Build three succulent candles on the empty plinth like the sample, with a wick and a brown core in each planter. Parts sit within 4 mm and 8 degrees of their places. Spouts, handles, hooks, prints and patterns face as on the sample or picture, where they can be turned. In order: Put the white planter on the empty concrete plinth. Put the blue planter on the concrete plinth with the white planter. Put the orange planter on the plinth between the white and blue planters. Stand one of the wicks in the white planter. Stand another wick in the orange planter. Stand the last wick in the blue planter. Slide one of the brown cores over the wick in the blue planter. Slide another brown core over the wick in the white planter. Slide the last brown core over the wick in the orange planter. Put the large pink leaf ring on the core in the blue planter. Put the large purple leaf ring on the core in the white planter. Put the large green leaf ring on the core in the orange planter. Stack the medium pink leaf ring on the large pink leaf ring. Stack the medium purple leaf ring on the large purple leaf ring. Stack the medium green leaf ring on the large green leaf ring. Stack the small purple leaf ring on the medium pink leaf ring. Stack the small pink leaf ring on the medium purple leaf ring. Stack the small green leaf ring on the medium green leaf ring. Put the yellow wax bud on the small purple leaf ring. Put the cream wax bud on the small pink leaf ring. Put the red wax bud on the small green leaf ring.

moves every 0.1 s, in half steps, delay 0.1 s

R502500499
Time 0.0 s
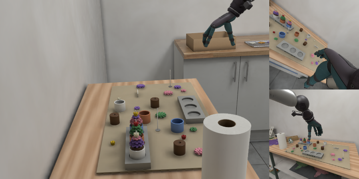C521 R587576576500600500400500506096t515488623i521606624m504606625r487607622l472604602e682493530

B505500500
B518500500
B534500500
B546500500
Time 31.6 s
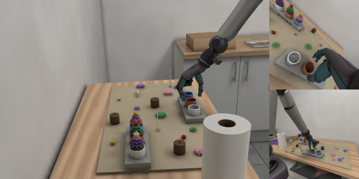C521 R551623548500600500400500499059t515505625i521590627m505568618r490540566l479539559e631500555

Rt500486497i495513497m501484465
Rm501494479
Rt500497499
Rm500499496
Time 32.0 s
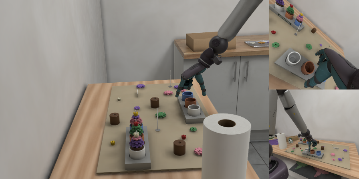C521 R551623548500600500400500499071t515489623i516606623m506544577r490540566l479539559e631500555

hold
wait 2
R482492480t500506502i499494502
R462486459t500518502i499482502
R441482438
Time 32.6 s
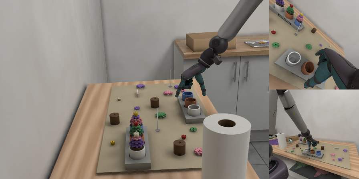C521 R551623548500600500400500499070t515489623i515605624m506544574r490540566l479539559e631500554

R432480428i500489500
R428478420t500509499i500491499
R422474414t500511500i500489500
R416472407t500512500i500488500
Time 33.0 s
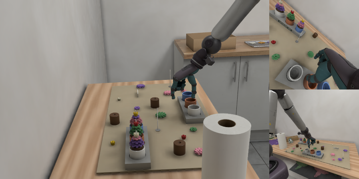C521 R541620537500600500400500499043t515507625i515586625m506544574r490540566l479539559e624500540

R410472402t500511500i500488500
R410472401t500509500i500488500
R410474402t500509500i500487500
R419476410t500510500i500494500
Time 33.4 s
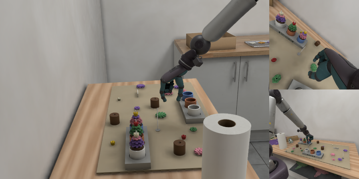C521 R526616522500600500400500499021t515521625i515571625m506544574r490540566l479539559e617503521

R436480428t500506500i500494500
R455486450t501504499i501494499r500500499
R476492473t500502500i500497500r499500500
R488496487t500503499i500497499r500500499
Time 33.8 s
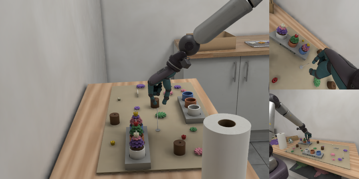C521 R514613509500600500400500499008t515529624i515562626m506544574r490540566l479539559e613508508

Rt500501500i500501500r500500501
Rt500502500i500501500
hold
hold
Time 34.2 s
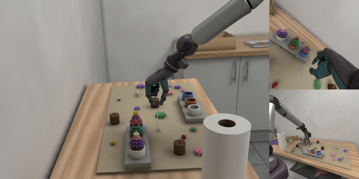C521 R513613507500600500400500499005t515532624i516561625m506544574r490540567l479539559e612509507

hold
Rr500500499
hold
R503498503
hold
hold
R503498503
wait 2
R502516501
R502536501
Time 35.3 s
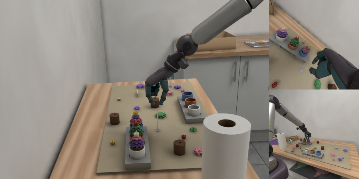C521 R513613507500600500400500499004t515533624i516561625m506544574r490540566l479539559e612509507

R502548501
R503546503
R503530503
hold
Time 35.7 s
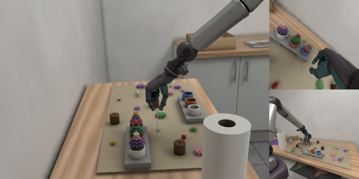C521 R513619507500600500400500499004t515533624i516561625m506544574r490540566l479539559e609511508

R502504501
Rt500505500i500496500
Rt500501500i500499500m500500499
Rt500504500i500496500m500499500
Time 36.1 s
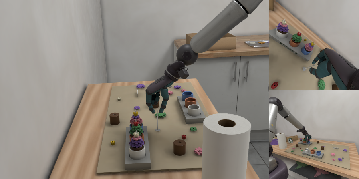C521 R513621507500600500400500499003t515533624i516560625m506544574r490540566l479539559e608512508

Rt500501500i500499500
Rt500502500i500498500m500500501
Rm500500499
Rm500501500
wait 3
Rt500505500i501496500
hold
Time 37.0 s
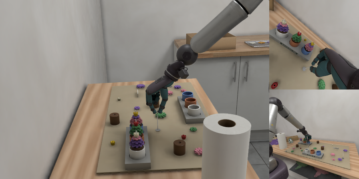C521 R513621507500600500400500499000t515537624i516557625m506544574r490540566l479539559e608512508

Rt500505500i501495500
Rt500501499i500499499
Rm500500499r500500499
Rl500500499
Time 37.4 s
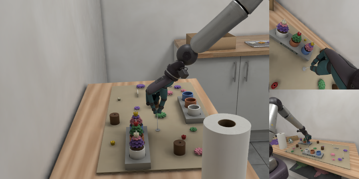C521 R513621507500600500400500499000t515539625i517554626m506544574r490540566l479539559e608512508

Rm500499498
Rr500500499
Rm500500499
hold
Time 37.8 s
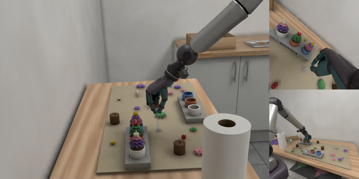C521 R513621507500600500400500499000t515539624i516555625m506543573r490540565l478539558e608512508

hold
R510480506
R520462513
R545448527
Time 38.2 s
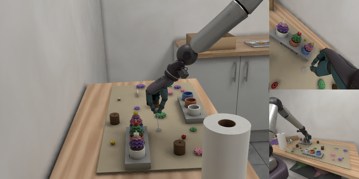C521 R513621507500600500400500499000t515539624i516555625m506544572r490540564l478539558e608512508

R572446542
R592450553
R602452559
R604456560
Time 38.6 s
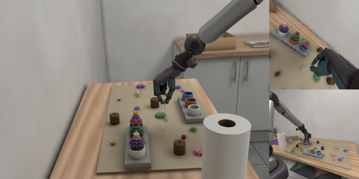C521 R522613513499600500400499499000t515539624i516555625m506544572r490540564l478539558e618504513

R606458562
R604470560
R599480557
R582494548
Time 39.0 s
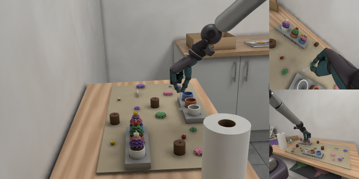C521 R539606522499600500400499499000t515539624i516555625m506544572r490540564l478539558e634497521

R560500535
R537504523
R520504513
Rt501501500
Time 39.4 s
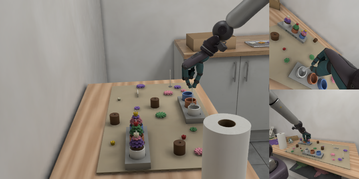C521 R550605529499600500400499499000t515539624i516555625m506544572r490540564l478539558e643494527

hold
hold
hold
R504518499
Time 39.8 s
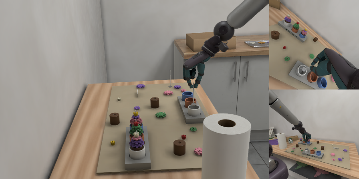C521 R551606530500600500400500499000t516539624i516555625m506544572r490540564l478539558e643494527

R504536499
R504550499
R502550501
R502540501
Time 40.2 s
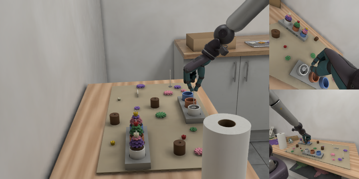C521 R551610529500600500400500499000t516539624i516555625m506544572r490540564l478539558e640495528

R504528501
R504518501t500501500
R507512502
Ri500499500
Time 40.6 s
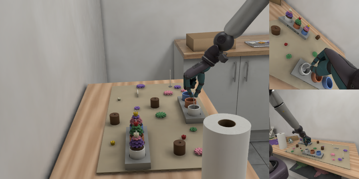C521 R551616529500600500400500499000t516539624i516555625m506544572r490540564l478539558e635496532

Rt500499500i500501500
Rt500496500i500503500
Rt500494500i499506500
Rt500494500m500500501r500500501l500500501
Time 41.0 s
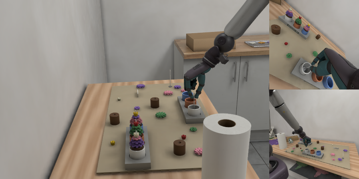C521 R552617529500600500400500499000t515538625i516556625m506544572r490540564l478539558e634496533

hold
Rm500500501r500500501
Ri500501500m500500501r500500501
hold
Rl501500500
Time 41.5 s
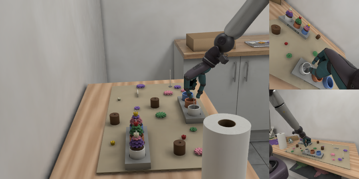C521 R552617529500600500400500499005t515532624i516561625m506544574r490540566l479539559e634496533

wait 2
R502472501
R502444501
R504420491
R509414479500498500500
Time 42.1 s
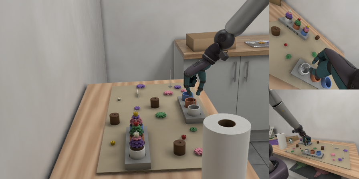C521 R552612529500600500400500499005t515532624i516561625m506544574r490540566l479539559e637495530

R513432451
R521460419500498500500
R527488389500496500500
R530504369e516500481
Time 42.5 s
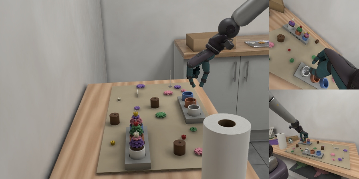C521 R554602521500600500400500498005t515532624i516561625m506544574r490540566l479539559e648494526

R534510360500494500500e508502469
R533512358
R533512358498496501500
R535512357498496501500
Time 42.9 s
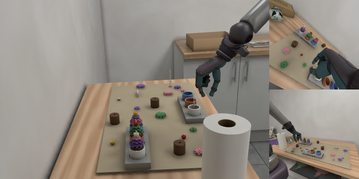C521 R559604498500600501400500495005t515532624i516561625m506544574r490540566l479539559e650494521

R535512357498496501500
R535512357498494501500
R534516360
R533524366500494500500
